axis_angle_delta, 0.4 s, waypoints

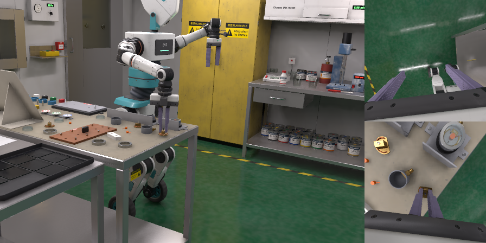R 521 -563 31, 0 0 -100, 90 44 0, 15. L 382 219 272, 0 0 -100, 0 -100 0, 128. Base. Camera 1421 -1969 512, -48 84 -25, 86 50 5

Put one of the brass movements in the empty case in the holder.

right position: -2.2 1.9 6.6; rotation: -0.02 -0.04 -1.00 4.2; gripper: 0.0
left position: 0.0 0.0 0.0
base: 0.0 0.0 0.0
